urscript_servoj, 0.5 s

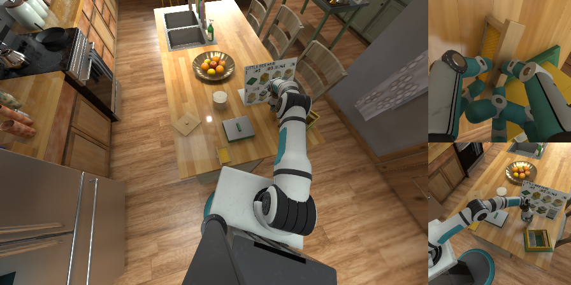R joints -3 79 47 -30 50 128, 800 -56 100, 14 -38 -91, -31 -89 33, 29, tips 0 -29 147, 18 -7 150, -13 -17 93, -11 13 149, -27 -9 147. Torso joints 964. Base. Camera 1 204 968, 40 12 -91, 29 -96 0
servoj([-0.0546, 1.3854, 0.8160, -0.5288, 0.8798, 2.2424])
rq_move(209)
set_thumb([0.000, -0.029, 0.147])
set_index([0.018, -0.007, 0.150])
set_middle([-0.013, -0.017, 0.093])
set_ring([-0.011, 0.013, 0.149])
set_little([-0.027, -0.009, 0.147])
set_torso([0.964])
set_base([0.000, 0.000, 0.0000])

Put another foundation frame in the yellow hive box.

servoj([-0.0542, 1.3042, 0.8819, -0.5199, 0.8958, 2.2289])
rq_move(235)
set_index([0.010, -0.005, 0.147])
set_ring([0.002, 0.004, 0.141])
